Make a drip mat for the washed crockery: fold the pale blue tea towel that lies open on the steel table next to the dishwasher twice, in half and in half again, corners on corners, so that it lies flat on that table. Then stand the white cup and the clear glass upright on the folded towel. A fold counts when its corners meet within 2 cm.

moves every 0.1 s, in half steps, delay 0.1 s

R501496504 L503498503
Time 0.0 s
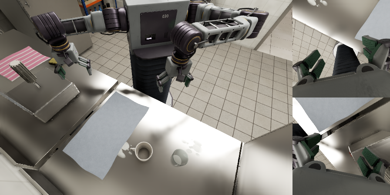C556 R419617362501600501403501476112e367602436 L533615343500600501403501475112e617571397

hold
R502496502
R502498500 L500496502
R500498500500502500500
R498500500
R500500500500502498500
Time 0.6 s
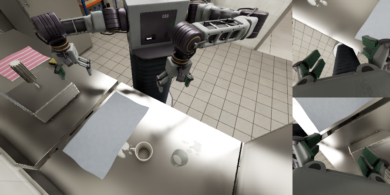C556 R419617361501600501403501477112e367602436 L533615343500600501403501476112e617571397

R500500498500504498500
R498500498500504498500e501510496
R497500497500504498500e502512491
R497502497500504498500e503508493
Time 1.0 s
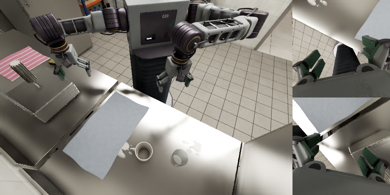C556 R418618360502600501402502479112e367603436 L533615343500600501403501476112e617571397

R497504495500506498500e503506493
R497504495499506496500e503506495
R497504495499506496500e502508498
R498504492499508496500e503508493
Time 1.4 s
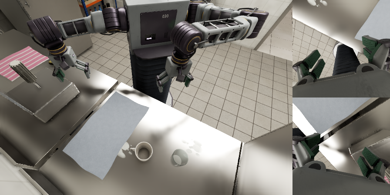C556 R417620359504600501402504483112e367606436 L533615343500600501403501476112e617571397

R498506492501508496500e504510489
R496506491501506496500e504512489
R496508491499508496500e503512495
R498508490499508496500e503514495
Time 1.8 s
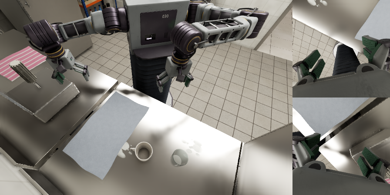C556 R416622356508600501401508489112e368609435 L533615343500600501403501476112e617571397

R498508490501508496500e503512493
R499510488501508496500e504512489
R499512486501508496500e505514487
R501512485501508496500e505514487
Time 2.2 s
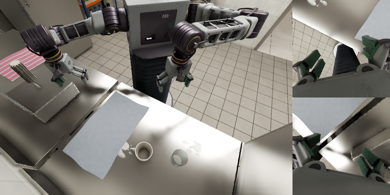C556 R416624353511599501401511495112e369612433 L533615343500600501403501476112e617571397

R501512485501508496500e505512487
R503512485501508496500e505516487
R503512485501508496500e507514484
R504514483501508496500e507514484
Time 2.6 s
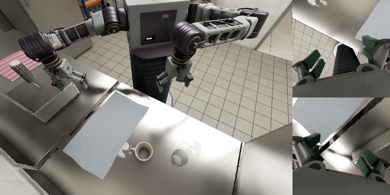C556 R415628349514599502401514501112e370615431 L533615343500600501403501476112e617571397

R506514482501508496500e508514482
R508516482501508496500e509518484
R508514482501508496500e508516482
R510514479501508496500e509512477
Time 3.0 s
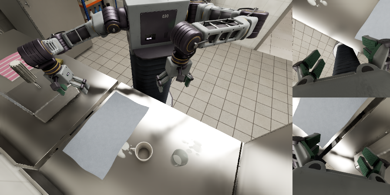C556 R416632345518598503402518507112e372619427 L533615343500600501403501476112e617571397

R512514479501508496500e510514479
R514514478501506496500e511514477
R514516478502506498500e511514477
R516514478502506498500e511512475
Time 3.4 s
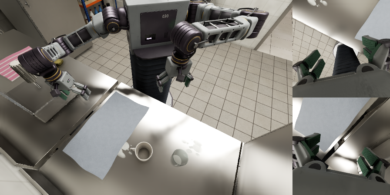C556 R418636340521598503403520513112e374623423 L533615343500600501403501476112e617571397

R517512478502506498500e511510475
R519514477502506498500e512510473
R519512477502506500500e514508472
R522510479502504500500e514508472
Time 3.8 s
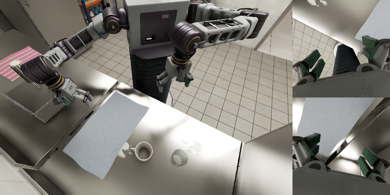C556 R422640334523597504404522518112e377626418 L533615343500600501403501476112e617571397

R523510476500504500500e514506472
R523510476500504500500e514506470
R523508476500504500500e514504470
R524508478500504500500e516504470
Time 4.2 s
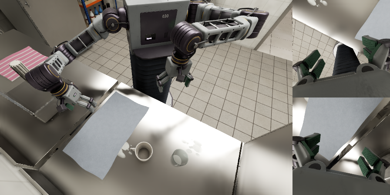C556 R427643329523597505405521521112e380627412 L533615343500600501403501476112e617571397

R524506478500504502500e517502467
R524504478500504502500e517500467
R526504478500504502500e517500467
R526502478500502502500e517498467
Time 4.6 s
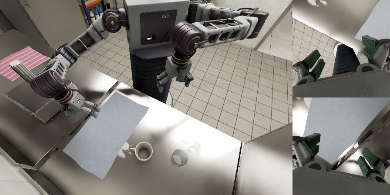C556 R431645323522597506405520524112e383627406 L533615343500600501403501476112e617571397

R524500478499502504500e518498469
R522500479499502504500e516494470
R522500481499502504500e516496472
R522498481499502504500e516496472
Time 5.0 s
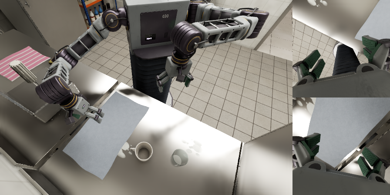C556 R436646318519598506405517526112e386626400 L533615342500600501403501476112e617571397

R522496481499504504500e516494472
R518496481499504504500e517494474
R519496483499502504500e517492474
R519496483497502507500e515490476
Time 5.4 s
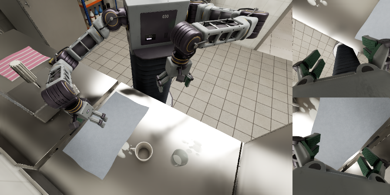C556 R441646313516599506405513528112e389625394 L533615343500600501403501476112e617571397

R517494484497502507500e515492476
R515492484497502505500e515490476
R515494486497502505500e514490478
R513492487497502505500e514490478
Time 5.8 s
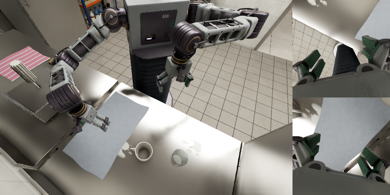C556 R444646309511599504405509529112e392623389 L533615343500600501403501476112e617571397

R511492487497502507500e514490478
R510492488e514490480
R510492490499502504500e513490483
R510492492497502505500e513492483
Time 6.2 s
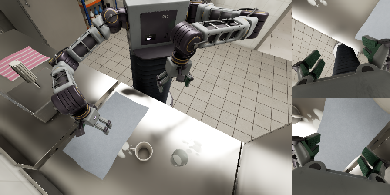C556 R446645305507600503405506530112e394620386 L533615343500600501403501476112e617571397

R508492492497502505500e511492485
R506492492497502505500e511492485
R506492492e511492485
R507494494498500502500e510494488
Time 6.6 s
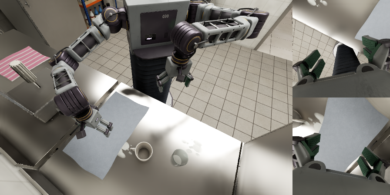C556 R448644303503600501405503532112e395618383 L533615343500600501403501476112e617571397

R505492495499500504500e511494487
R503492497499502504500e510496490
R503494497498502502500e506496492
hold
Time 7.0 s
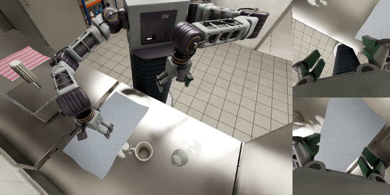C556 R449643301501600501405501532112e396616382 L533615342500600501403501476112e617571397

R502494500
hold
hold
hold
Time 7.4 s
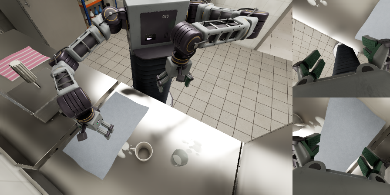C556 R449643300501600500406500533112e397616381 L533615343500600501403501476112e617571397

hold
R503494503
R503492505
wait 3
R505506485498502502484e511492487 L489510505500508500487
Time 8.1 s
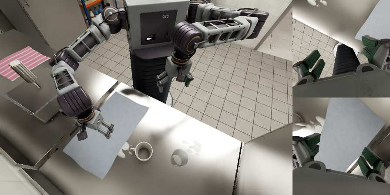C556 R449643301501600500406500533112e397616381 L533615343500600501403501476112e617571397

R508516461500506502468e525488474 L475524506500520500474
R512526434500510500500e548494458 L456542506500532502500
R514534417500512500462 L444552505498538502472
R516536414498512502500 L442552505498540502500
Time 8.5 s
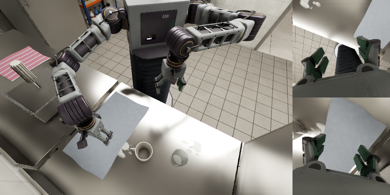C556 R450647292500600501407500537084e401614376 L528620343500600501401500489088e613573395

R515536421498512502484 L446550508498538502484
R515532429498510502500 L451544509498534502500
R513528438498508500500 L457538508498532500500
R512526444498508500497 L459536507500530500492
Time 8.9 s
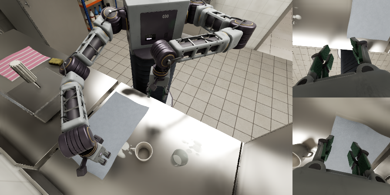C556 R453655274499600502411498545053e417614366 L515632344499600501402499518062e605579391

R510534453496508501500 L454542506500532502500
R507546468 L450552505498536502500e456528487
R505546485498502502500 L458558505498530502500e465526491
R503534497 L475558506498518502500
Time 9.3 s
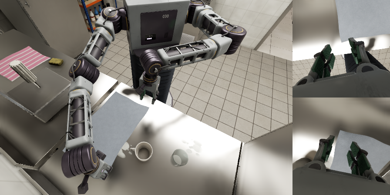C556 R454663263499600501413498549050e430612361 L505642344499600501409498542054e596585388

R503518503 L491558504498508502500
L499558504500502500497
R501498504 L501562504
L502562502
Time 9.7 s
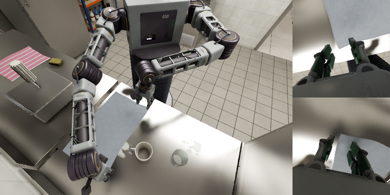C556 R455669262498600501413498549050e433613361 L501656345498600501413498550052e593591387

L502552502e494520499
L503536503e494514499
L500520502
hold
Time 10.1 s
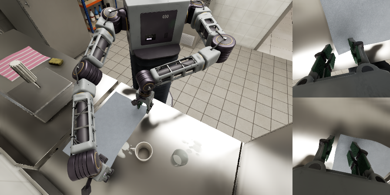C556 R455669262498600501413498549050e433613361 L502668345499600502413498549051e592596387

hold
hold
hold
L503496503
L503494505
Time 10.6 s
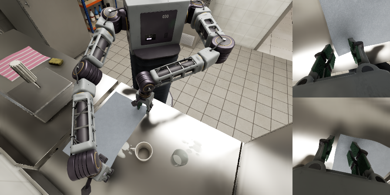C556 R455669262498600501413498549050e433613361 L501669345499600501413498549051e592596387

hold
hold
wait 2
R499500504
R497504505
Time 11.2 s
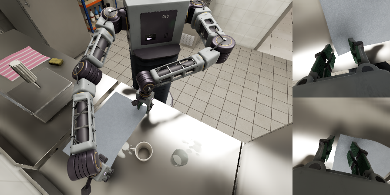C556 R455669262498600501413498549050e433613361 L502669345499600501413498549051e593596387

R495504505
R495504503
R499506504
R501506506
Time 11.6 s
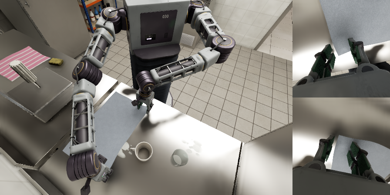C556 R453671262498600501413498550050e432614361 L502669345499600501413498549051e593596387

R501506504
R501506504
R503508503
R501496506
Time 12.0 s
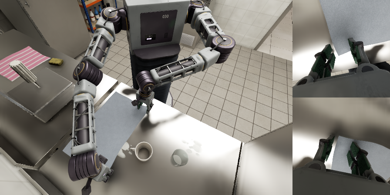C556 R453673262498600501413498549050e433614361 L502669345499600501413498549051e593596387

hold
hold
hold
R501496504
hold
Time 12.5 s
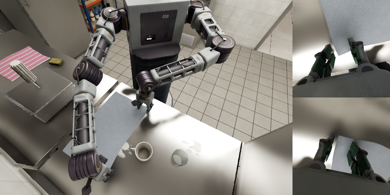C556 R453673262498600501413498549050e433615361 L502669345499600501413498549051e593596387

hold
R501498504
R501502504500500500493
R499504506
R497504507500500500486
R495504507
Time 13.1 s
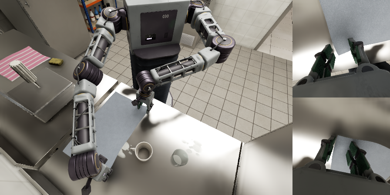C556 R453673262497600501413497550041e433614361 L502668345498600501413498549051e593596387

R494504508500500498490
R492504510
R494506510500500498490
R494506510500500500490
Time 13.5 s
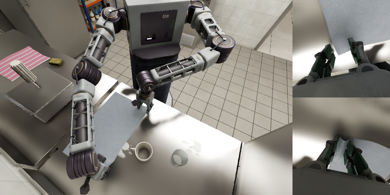C556 R452673263498600501413498550026e431615362 L502669345499600501413498549051e593596387

R494506510500500500490
R494506510
R494504508500500500493
R492504510500500500494
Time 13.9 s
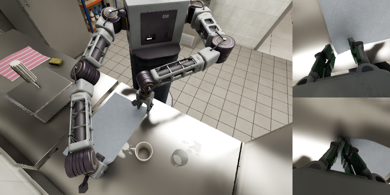C556 R450673264498600500413498550010e429616363 L502669345498600501413498549051e593596387

R492502510
R492502510
hold
hold
